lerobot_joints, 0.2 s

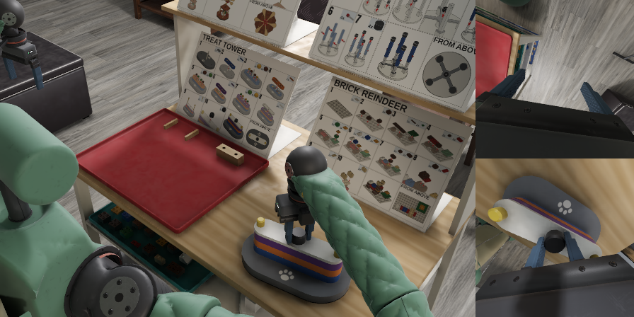R joints 118 85 -99 138 -74 101 10, 465 -402 113, 0 0 -100, 69 -72 0, 37. L joints 122 87 -92 119 107 -115 35, 517 551 227, 0 0 -100, 0 100 0, 110. Torso joints 454. Camera -339 -710 989, 68 40 -61, 52 -86 1
{"right_j1.pos": 118.1, "right_j2.pos": 85.0, "right_j3.pos": -98.8, "right_j4.pos": 138.0, "right_j5.pos": -74.2, "right_j6.pos": 101.0, "right_j7.pos": 10.4, "right_grip.pos": 34, "left_j1.pos": 122.1, "left_j2.pos": 87.1, "left_j3.pos": -92.2, "left_j4.pos": 118.7, "left_j5.pos": 106.7, "left_j6.pos": -115.0, "left_j7.pos": 35.3, "left_grip.pos": 100, "t1.pos": 454.0}

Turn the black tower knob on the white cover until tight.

{"right_j1.pos": 118.1, "right_j2.pos": 84.9, "right_j3.pos": -98.8, "right_j4.pos": 137.9, "right_j5.pos": -74.2, "right_j6.pos": 101.1, "right_j7.pos": 10.8, "right_grip.pos": 47, "left_j1.pos": 122.1, "left_j2.pos": 87.1, "left_j3.pos": -92.2, "left_j4.pos": 118.7, "left_j5.pos": 106.7, "left_j6.pos": -115.0, "left_j7.pos": 35.3, "left_grip.pos": 100, "t1.pos": 454.0}
